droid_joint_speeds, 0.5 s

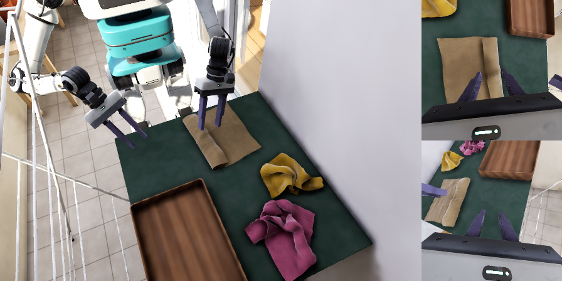R joints 21 40 -31 123 43 -73 41, 485 -134 83, 50 39 -77, 20 -92 -34, 40. L joints 28 11 -18 106 30 -103 38, 516 116 77, 32 -30 -90, 10 -93 34, 60. Torso joints 376. Base. Camera 1050 -75 784, -54 19 -82, 38 92 -3

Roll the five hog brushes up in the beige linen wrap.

[0.00, 0.00, 0.00, 0.00, 0.00, 0.00, 0.00, 0.69, 0.26, -0.14, -0.33, -0.29, -0.25, -0.20, 0.10, 0.49, 0.000, 0.000, 0.000, 0.000]
